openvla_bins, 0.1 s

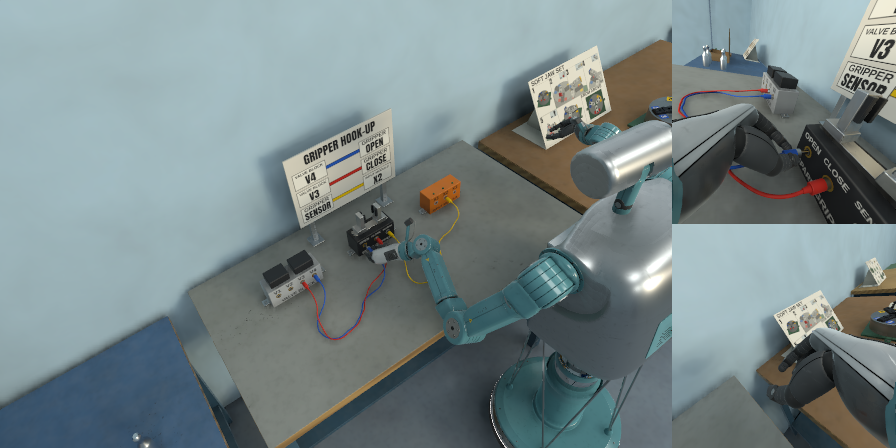R 756 -319 1656, -61 15 78, 52 -67 53, 15, tips 15 26 124, 15 68 126, 6 43 74. L 122 92 1635, -35 -7 93, 85 -45 28, 1, tips 18 -36 124, 16 -59 125, 6 -45 63. Base. Camera 1301, -14 -68 -72

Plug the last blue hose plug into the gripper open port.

128 128 128 128 128 128 39 128 128 128 128 128 128 128 128 128 128 128 128 128 128 128 0 128 126 127 129 130 127 128 128 128 128 128 128
